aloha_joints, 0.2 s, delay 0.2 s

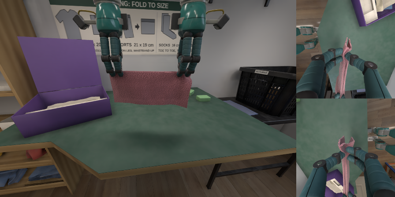R joints 94 46 -66 90 90 -95 -116, 504 -103 222, 8 0 -100, -100 1 -8, 1, tips 0 -9 145, 12 9 146, -12 10 145. L joints 91 43 -61 87 -94 99 64, 512 90 223, 8 0 -100, 100 2 8, 3, tips 0 6 144, 12 -13 146, -12 -13 146. Torso joints 480. Base. Head 0 24. Camera 198 -1 269, 91 0 -41, 0 -100 0
[1.597, 0.743, -1.061, 1.518, -1.640, 1.719, 1.111, 0.02, 0.000, 0.006, 0.144, 0.012, -0.013, 0.146, -0.012, -0.013, 0.146, 1.641, 0.808, -1.151, 1.570, 1.570, -1.654, -2.029, 0.01, 0.000, -0.009, 0.145, 0.012, 0.009, 0.146, -0.012, 0.010, 0.145, 0.480, 0.000, 0.000, 0.000, -0.001, 0.420]

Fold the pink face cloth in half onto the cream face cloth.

[1.595, 0.744, -1.061, 1.515, -1.641, 1.718, 1.105, 0.00, 0.000, -0.013, 0.132, 0.012, 0.004, 0.139, -0.012, 0.005, 0.138, 1.641, 0.802, -1.153, 1.564, 1.569, -1.654, -2.029, 0.00, 0.000, 0.013, 0.133, 0.012, -0.008, 0.138, -0.012, -0.006, 0.139, 0.480, 0.060, 0.021, 0.141, 0.000, 0.420]
